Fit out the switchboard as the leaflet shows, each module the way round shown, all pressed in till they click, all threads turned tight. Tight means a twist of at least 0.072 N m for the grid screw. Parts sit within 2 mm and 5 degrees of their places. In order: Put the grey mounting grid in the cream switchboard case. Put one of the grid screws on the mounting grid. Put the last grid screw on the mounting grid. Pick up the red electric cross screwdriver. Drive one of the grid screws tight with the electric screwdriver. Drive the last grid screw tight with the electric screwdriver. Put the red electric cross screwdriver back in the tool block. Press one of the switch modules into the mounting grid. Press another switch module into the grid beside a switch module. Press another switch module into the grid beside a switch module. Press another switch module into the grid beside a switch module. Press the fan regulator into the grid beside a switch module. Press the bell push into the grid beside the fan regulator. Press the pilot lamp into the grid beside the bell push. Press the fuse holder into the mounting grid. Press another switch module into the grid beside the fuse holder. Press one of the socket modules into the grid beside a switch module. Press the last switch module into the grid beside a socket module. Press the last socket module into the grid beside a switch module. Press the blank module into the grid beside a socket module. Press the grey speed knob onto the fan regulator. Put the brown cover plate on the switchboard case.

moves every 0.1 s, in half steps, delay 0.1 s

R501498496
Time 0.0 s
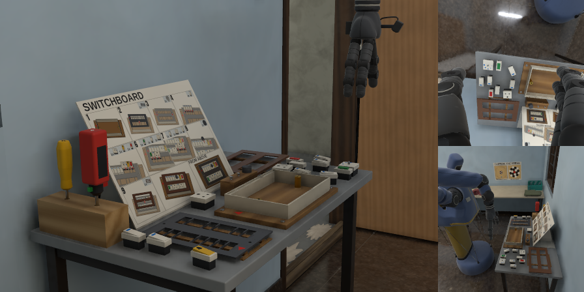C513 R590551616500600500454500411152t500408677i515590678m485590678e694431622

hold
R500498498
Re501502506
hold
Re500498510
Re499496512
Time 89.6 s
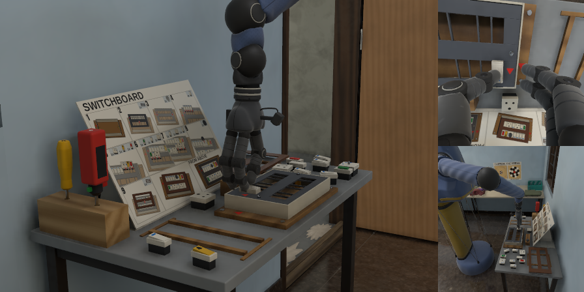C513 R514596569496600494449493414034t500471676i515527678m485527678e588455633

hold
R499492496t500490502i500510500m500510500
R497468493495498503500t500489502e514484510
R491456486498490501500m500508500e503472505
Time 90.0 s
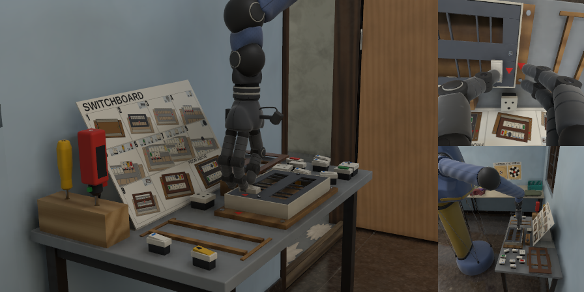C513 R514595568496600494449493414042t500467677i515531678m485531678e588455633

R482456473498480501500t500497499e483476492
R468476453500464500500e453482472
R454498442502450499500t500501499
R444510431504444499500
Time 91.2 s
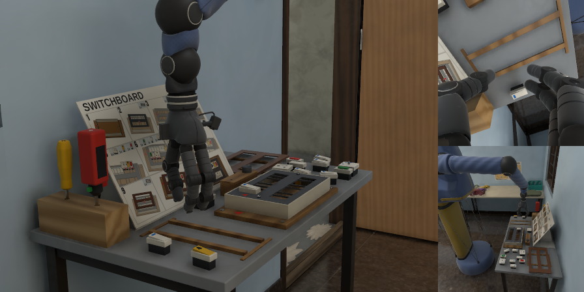C513 R484594533502600497552497415053t500461676i515537678m485537678e547447597

R448510432501446504500e446498417
R459506447501458504500e462496435
R475504465501470502500
R486496482501484502500
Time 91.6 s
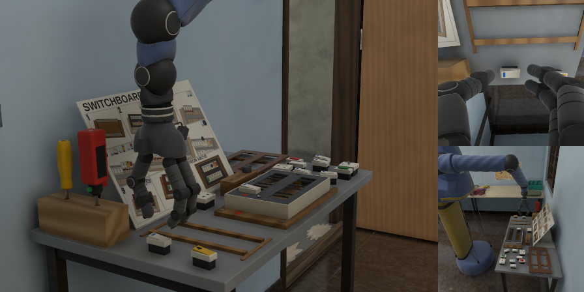C513 R472597519501600500582499443053t500461676i515537678m485537678e536446580

hold
hold
hold
R501522496
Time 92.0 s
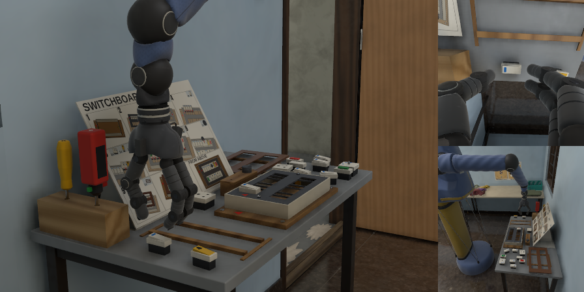C513 R471597518500600500585500447053t500461676i515537678m485537678e534445577

R501546494
R501548494
R501534496
R500516498
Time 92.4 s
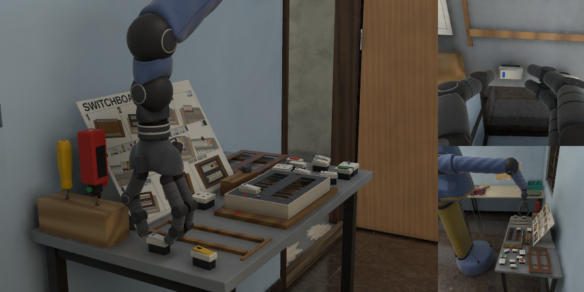C513 R471605517500600500585500447053t500461676i515537678m485537678e533451575

R503504497
hold
hold
R500498498t500504500i500496500m500496500
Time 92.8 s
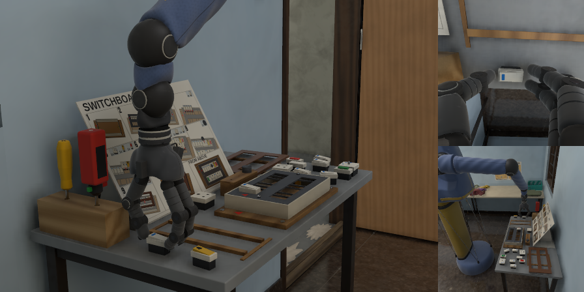C513 R471607517500600500585500447053t500461676i515537678m485537678e533453575

Rt500505500i500495500m500495500
Ri500495500
Rt500505500i500495500m500495500
Rt500505500i500495500m500495500
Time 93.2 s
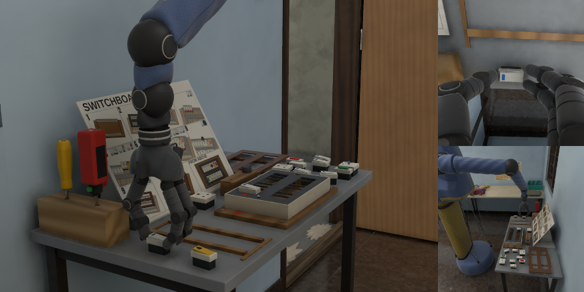C513 R471607517500600500585500447045t500465677i515533678m485533678e533453575

Rt500505500i500495500m500495500
Rt500501500i500499500m500499500
Rt500504499i500497499m500497499
Rt500507497i500495498m500495498
Rt500509497i500494498m500494498
R502494499i500494499m500493499
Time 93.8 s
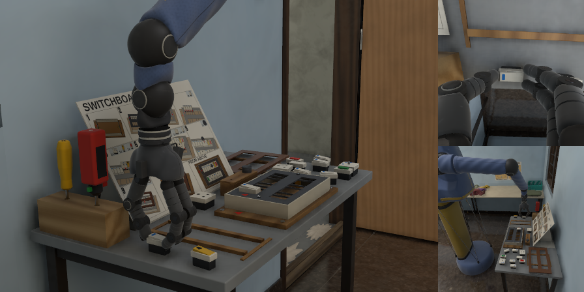C513 R471607517500600500585500447040t500467677i515530678m485530678e533453575

R504476501i500494499
R508460508
R521458525
R537464544e524468547
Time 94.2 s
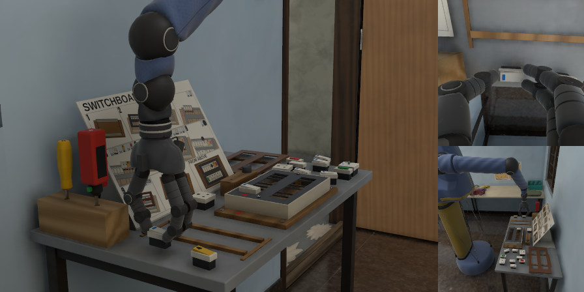C513 R471604518500600500585500447040t500468676i515530678m485530678e534450577

R549470561
R557476571
R562478576e548472573
R564480575e559492582
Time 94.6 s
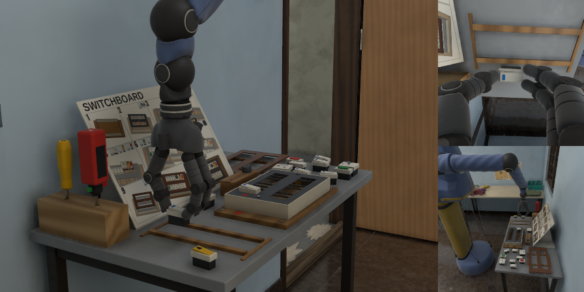C513 R480597529500600500585500447040t500468676i515530678m485530678e542442591

R562478574
R564480577
R560476576
R562478576e588526587
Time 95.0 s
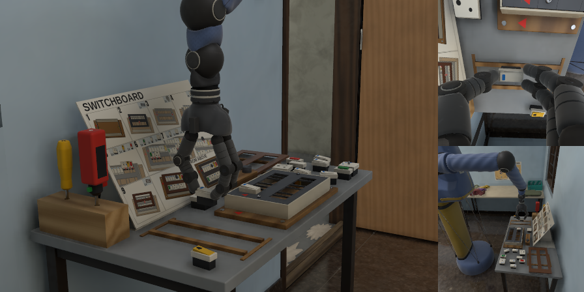C513 R494593545500600500585500447040t500468676i515530678m485530678e556438608

R564478577
R565480579
R561478574e582498561
R558482567e587514560
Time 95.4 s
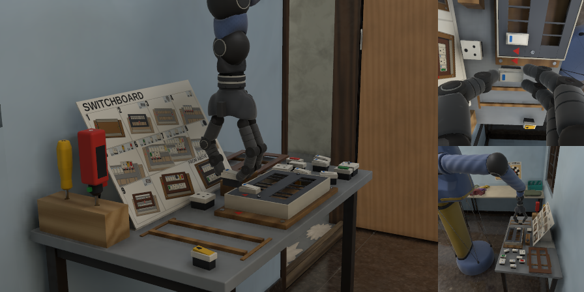C513 R509588565500600500585500447040t500468676i515530678m485530678e574439625

R549494555e569514545
R533506541
R519522523
R508528508
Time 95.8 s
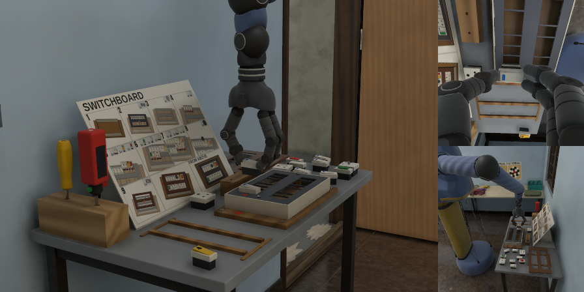C513 R519586577500600499585500447040t500468676i515530678m485530678e589441635

R504518501
R500504498
hold
hold
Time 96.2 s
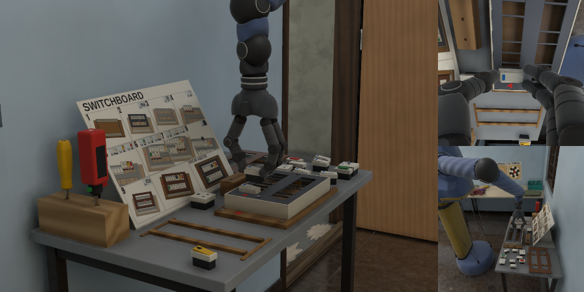C513 R520591579500600500585499447040t500468676i515530678m485530678e590444635

R501508496
R499518496
R499524496
R500522498
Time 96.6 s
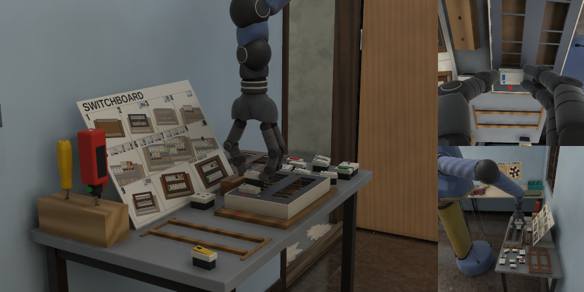C513 R520594579500600500585500447040t500468676i515530678m485530678e589446635

R503522497
R501518496
R500510498
hold
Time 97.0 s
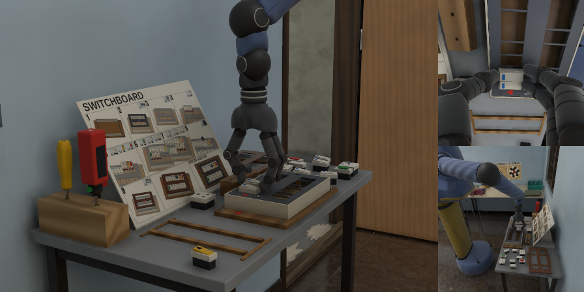C513 R520599579501600500585499447039t500468676i515530678m485530678e588449634

hold
hold
Rt500506499i500496499m500495498
Rt500502500i500498500m500498500
Rt500499500i500501500m500501500
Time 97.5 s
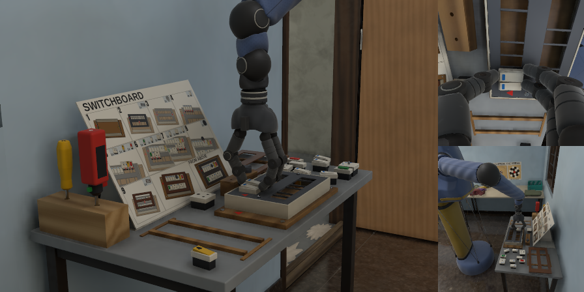C513 R520599579500600500585500447040t500468676i515530678m485530678e588449634

Rt500498500i500502500m500502500
Rt500497500i500504500m500504500
Rt500496500i500505500m500505500
Rt500496500i500505500m500506500
Rm500504500
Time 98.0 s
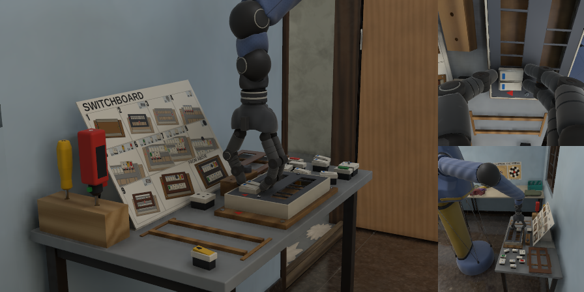C513 R520599579500600500585500447047t500464677i515533678m485533679e588449634

hold
hold
R501494496
R503480497
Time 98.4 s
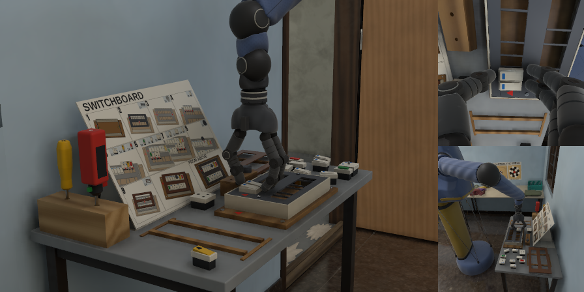C513 R520599579500600500585500447053t500462677i515537678m485537679e588449634

R508468494500500498500
R525472483496500493500e503484503
R537488474492500490500
R534502477494500490500
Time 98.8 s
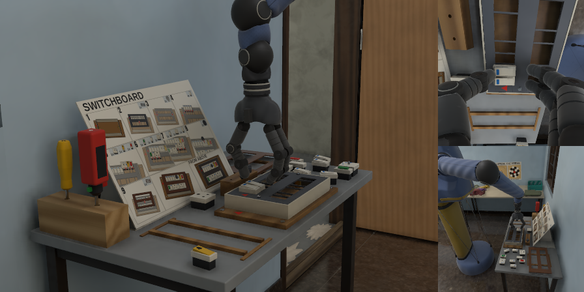C513 R524594577503600498585496447053t500462677i515537678m485537679e589446635

R522508485497500493500
R510514492
R505518495
R505518497499500498500
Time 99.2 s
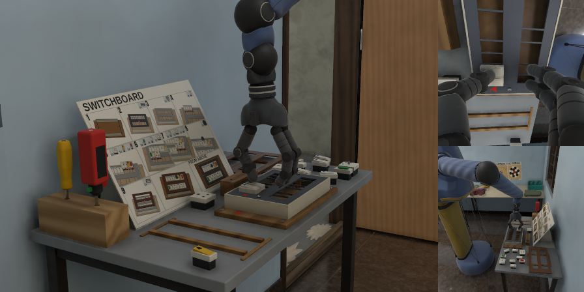C513 R528596574506600496585493447053t500461676i515537678m485537679e589448635

hold
hold
R505490497
R509468498t500499502
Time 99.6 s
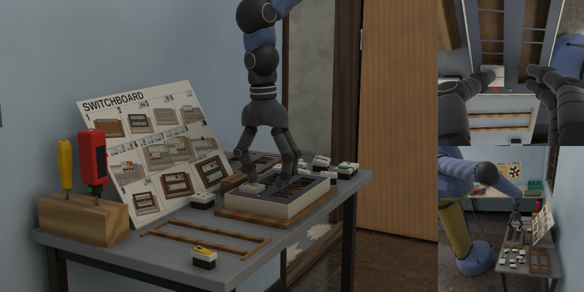C513 R528596574505600497585494447053t500462676i515537678m485537679e590448635

R512456509497494497500t500500501
R525460524500490500500e531468518
R543480545502486500500
R557500563502480500500
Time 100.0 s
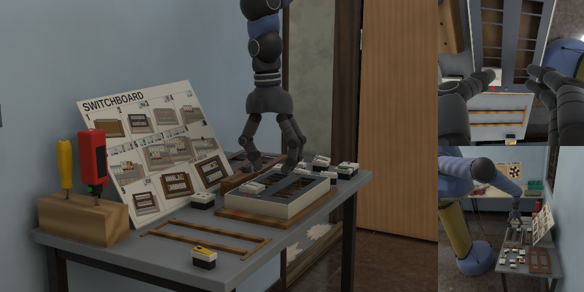C513 R531589577506600496586493450053t500461677i515537678m485537679e594443638

R566512575501476502500
R570512578501476504500
R572512579501476504500
R572512579501476504500
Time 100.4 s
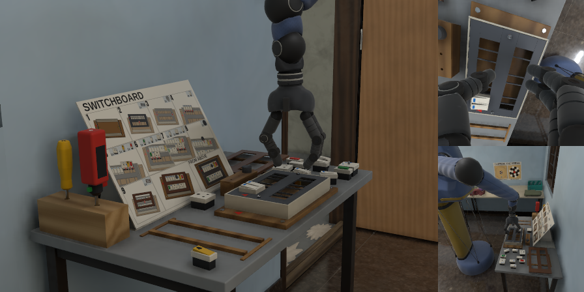C513 R546592595504600498595495468053t500461677i515537678m485537679e612441645

R572512577501476502500
R572512579503474503500
R568512576503476505500
R564512569501478504500
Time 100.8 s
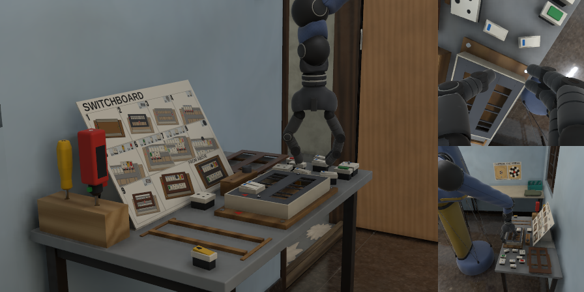C513 R561595613502600499599498486053t500461677i515537678m485537679e633442651

R551508555501482502500
R532504536501488502500
R516500518
hold
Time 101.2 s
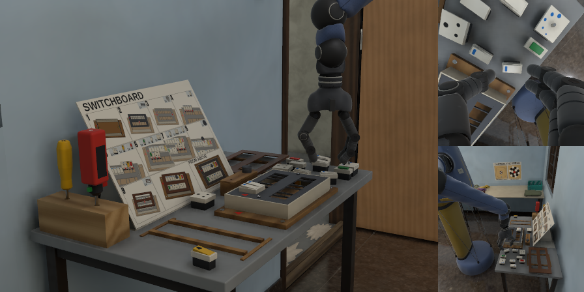C513 R571597624500600499600500498053t500461677i515537678m485537679e649442653

hold
Re539562501
hold
hold
R501522494e502534499
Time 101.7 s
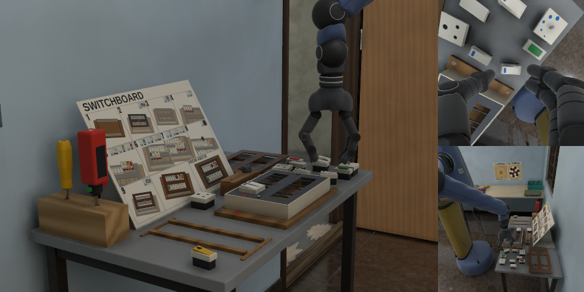C513 R571597624500600500600500498053t500461677i515537678m485537679e651443653

R502544490e505562497
R504546493e505558497
R500532498e499534498
R501518496e502522499
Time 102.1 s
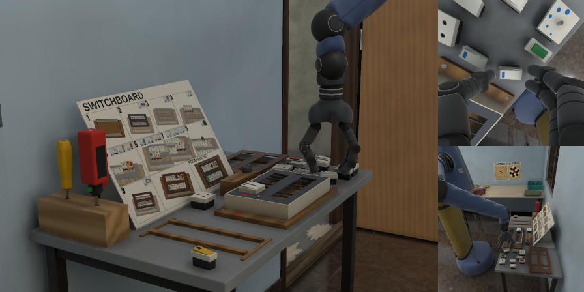C513 R571606623500600500600500498053t500461677i515537678m485537679e651451653

hold
hold
hold
Rt500505500i500495500m500495500
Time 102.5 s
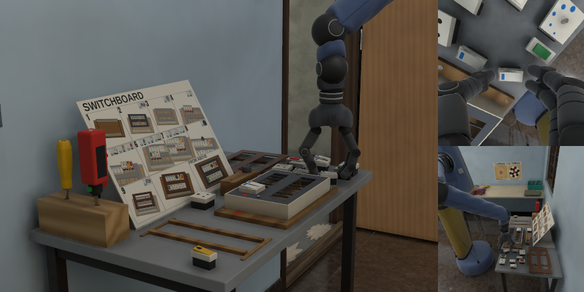C513 R571607623500600500600500498053t500461677i515537678m485537679e651453653

Rt500506500m500494500
Rt500506500i500495500
Rt500506500i500495500m500494500
Rt500506500i500495500m500494500
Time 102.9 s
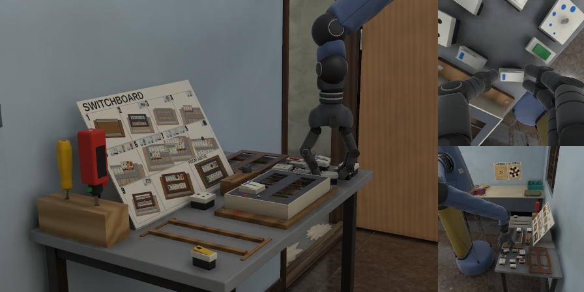C513 R571607623500600500600500498044t500466677i515532678m485532679e651453653

Rt500502499i500499499m500499499
Rt500505498i500497499m500497499
Rt500508497i500495498m500495498
R500494498t500510497i500493498m500493498
R497472495500502500500
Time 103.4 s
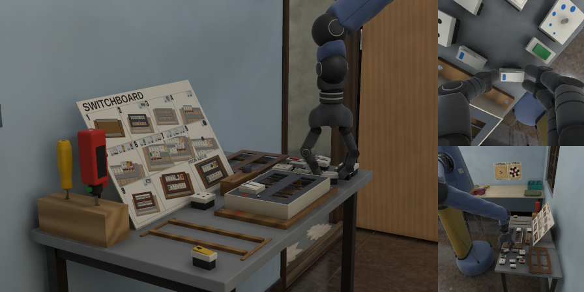C513 R571607623500600500600500498040t500469677i515531678m485531678e651453653

R492450490500504500500t500508498
R473442475500508500500
R454446458500514498500
R435460444500520498500e427490495
